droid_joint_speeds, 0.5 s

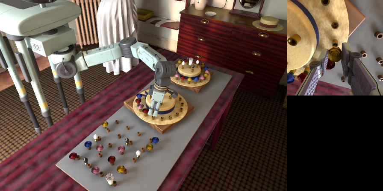R joints -50 102 83 81 -110 -104 122, 757 68 918, -16 -7 -99, 41 -91 0, 25. Torso joints 602. Base. Camera 1152 -604 1639, -44 64 -63, 82 57 1

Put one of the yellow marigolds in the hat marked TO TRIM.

[-0.01, -0.01, 0.05, 0.03, 0.00, 0.06, 0.00, 0.83, -0.002, 0.000, 0.000, 0.000]
